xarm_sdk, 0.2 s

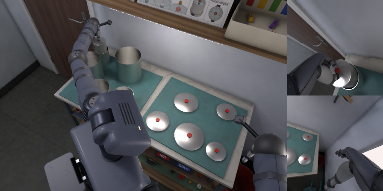R 486 -235 436, 0 0 -100, 100 0 0, 96, tips 15 -12 123, 21 106 124, 4 106 125, -13 107 122, -28 104 102. L 329 905 215, 2 1 -100, -19 -98 -1, 7, tips 16 -31 124, 18 -60 125, 7 -45 62, -10 -43 56, -22 -42 51. Base. Camera 8 -252 1113, 31 51 -80, 86 -51 1
right.set_servo_cartesian([486.3, -234.5, 436.3, -180.0, 0.0, 90.0])
right.set_gripper_position(850)
right.move_thumb(14.9, -12.0, 123.1)
right.move_index(21.1, 105.6, 124.2)
right.move_middle(3.9, 106.3, 125.3)
right.move_ring(-12.5, 106.7, 121.6)
right.move_little(-28.2, 104.4, 102.2)
left.set_servo_cartesian([329.4, 905.5, 215.4, -179.4, -0.8, -11.0])
left.set_gripper_position(58)
left.move_thumb(15.6, -31.0, 123.9)
left.move_index(18.2, -59.8, 125.4)
left.move_middle(6.5, -45.3, 62.3)
left.move_ring(-10.5, -43.0, 55.8)
left.move_little(-21.9, -41.6, 50.6)
base.move(0.0, 0.0, 0.0)

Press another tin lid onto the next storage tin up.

right.set_servo_cartesian([486.6, -235.0, 436.1, -180.0, 0.0, 90.0])
left.set_servo_cartesian([329.5, 905.7, 185.1, -179.4, -0.8, -11.0])
left.set_gripper_position(0)
left.move_thumb(20.1, -58.3, 113.5)
left.move_index(20.2, -33.2, 112.5)
left.move_middle(6.5, -45.4, 62.3)
left.move_ring(-10.7, -43.2, 55.6)
left.move_little(-21.5, -41.6, 50.5)
